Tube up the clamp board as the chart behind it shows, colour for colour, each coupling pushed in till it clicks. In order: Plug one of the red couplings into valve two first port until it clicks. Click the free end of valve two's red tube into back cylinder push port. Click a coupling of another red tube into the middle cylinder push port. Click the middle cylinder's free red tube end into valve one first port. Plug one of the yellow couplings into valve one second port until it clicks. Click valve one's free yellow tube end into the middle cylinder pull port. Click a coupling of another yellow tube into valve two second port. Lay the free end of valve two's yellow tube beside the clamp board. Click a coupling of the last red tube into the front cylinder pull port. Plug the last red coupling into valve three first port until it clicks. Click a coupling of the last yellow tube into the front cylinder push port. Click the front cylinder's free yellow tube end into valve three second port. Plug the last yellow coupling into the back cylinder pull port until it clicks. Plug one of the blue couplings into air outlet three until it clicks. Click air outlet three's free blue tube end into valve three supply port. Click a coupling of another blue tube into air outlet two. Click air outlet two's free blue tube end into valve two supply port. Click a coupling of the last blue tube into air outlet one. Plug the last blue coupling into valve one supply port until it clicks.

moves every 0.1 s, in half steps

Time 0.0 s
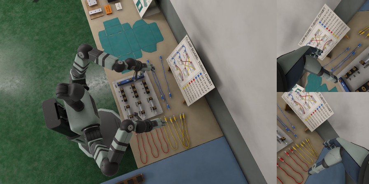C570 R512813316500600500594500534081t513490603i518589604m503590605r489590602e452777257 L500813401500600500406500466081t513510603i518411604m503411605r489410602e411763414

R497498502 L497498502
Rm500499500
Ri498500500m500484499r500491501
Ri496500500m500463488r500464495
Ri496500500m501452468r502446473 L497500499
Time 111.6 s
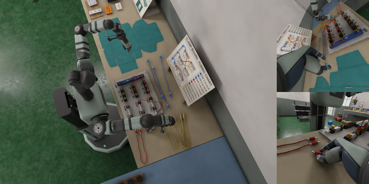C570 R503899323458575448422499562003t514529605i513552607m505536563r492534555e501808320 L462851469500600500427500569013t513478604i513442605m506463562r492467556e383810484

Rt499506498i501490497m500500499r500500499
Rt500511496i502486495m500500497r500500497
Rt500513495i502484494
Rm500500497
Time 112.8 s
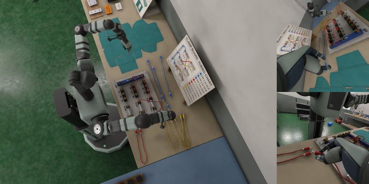C570 R503877332464582456419496558003t513528605i513550606m505537555r492535549e494792317 L463851469500600500428500569013t513478604i513442605m506463562r492467556e383810484

R495402573543486489500
R494416578552482485500t501509497i502491497
R493440581557480482500t501511497i502490497r500501499
R493466584560480482500t501512496i502488496m500500499
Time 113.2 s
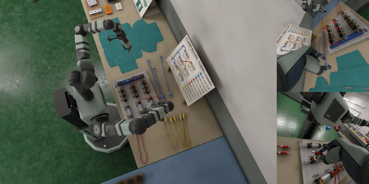C570 R502862351480597488410487542003t513529605i514550606m505537554r492536548e488783308 L463851469499600500428499569013t513478604i513442605m506463562r492467556e383810484

R493484584561480484500t501513496i501487496e510520465
R493494581561480484500t501514495i502486495r500500499e517528472
R494500583560480482500t502515495m500500499e519530485
R493502588560480482500
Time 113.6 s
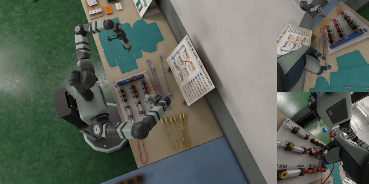C570 R502861371491595530403485520002t513529605i513550606m505538553r492536547e490787302 L463851469499600500427499569013t513478604i513442605m506463562r492467556e383810484

R493502600558482483500t501514495
R494504609558482483500
R494514611548484485500
R494526609538488489500
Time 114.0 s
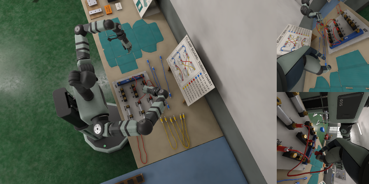C570 R501862396495578562400492502002t513529605i514550606m505538553r492536547e496795309 L463851469499600500427499569013t513478604i513442605m506463562r492467556e383810484

R495544584526492492500
R496560553517496496500
R496558524511498498500t501512496i501488495
R497546507t501508498i501491497
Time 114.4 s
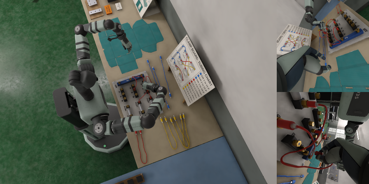C570 R500873407495571570400494498002t513529605i513550606m505538553r492536547e500805320 L463851469499600500427499569013t513478604i513442605m506463562r492467556e383810484

R499524498t501507498i501493498m500500501
R498508497r500500501
Rm500500502
Rr500500502
hold
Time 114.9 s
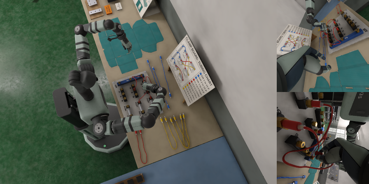C570 R500876407495571571400495498003t514529605i513551606m505537554r492536548e500807321 L463851469499600500427499569013t513478604i513442605m506463562r492467556e383810484

R499506498503500498500
R499516498507500496500
R496518498507500496500
R496512498
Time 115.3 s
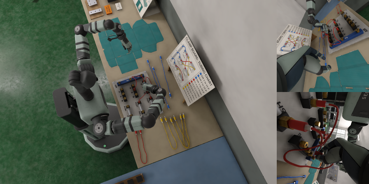C570 R500878408496569573400497498003t514529605i513551606m505538555r492536549e501808321 L463851469499600500427499569013t513478604i513442605m506463562r492467556e383810484

R499510498
R499508498502500499500
R498508497
R498506497
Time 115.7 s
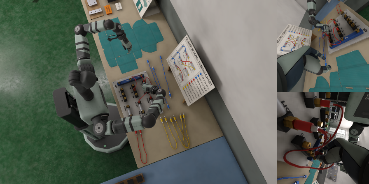C570 R500881408497568574400498498003t514529605i513551606m505538555r492536549e501809321 L463851469499600500427499569013t513478604i513442605m506463562r492467556e383810484

hold
Rt500508498i502491497
Rt500509497i502489496
Rt500510497i501488496m500500499r500500499
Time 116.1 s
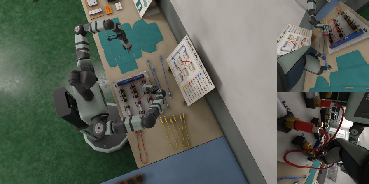C570 R500881408497568574400498498003t513529605i514551606m505538555r492536549e501809322 L463851469499600500428499569013t513478604i513442605m506463562r492467556e383810484

Rt501512497i502487496r500500498
R501502497500506500500t501517494i503482493
R498504497500514500500t502520492i504479491m500500499
R498506497500520500500t502522490i504476489e500498478
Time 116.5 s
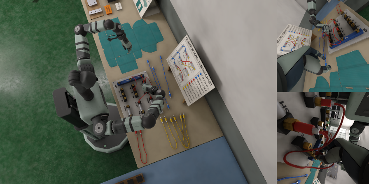C570 R500882408499567574400498501002t512530605i513550606m505538554r492536548e501809320 L463851469499600500427499569013t513478604i513442605m506463562r492467556e383810484

R499508496500524500500t503524489i505474488
R499510496500524500500m500500499
R499510496497524499500
R501510497497518499500
